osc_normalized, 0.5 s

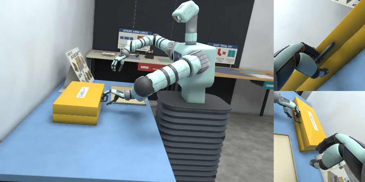R 454 -224 182, 12 9 -99, 75 65 15, 28, tips 12 19 104, 18 60 105, 4 60 105. L 503 74 56, 66 -1 -75, -75 1 -66, 24, tips 12 -20 104, 18 -58 105, 4 -56 104. Base. Camera 452 1312 488, -9 -96 -28, -99 6 11

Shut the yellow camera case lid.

[0.002, 0.000, -0.001, 0.000, 0.000, 0.000, 0.29, 0.000, 0.000, 0.000, 0.000, 0.000, 0.000, 0.000, 0.000, 0.000, -0.035, -0.002, 0.055, 0.000, 0.000, 0.000, 0.30, 0.000, 0.000, 0.000, 0.000, 0.000, 0.000, -0.006, -0.005, 0.006, 0.000, 0.000, 0.000]
